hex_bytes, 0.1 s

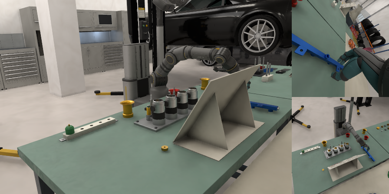R 489 310 1159, 12 98 -17, 92 -5 38, 37, tips 13 15 104, 18 64 106, 4 64 105. Base. Camera 419, -1 28 96, 100 4 0

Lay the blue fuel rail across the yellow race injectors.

81F86783F7EA7F07458AD800800800800800800800800800800800800
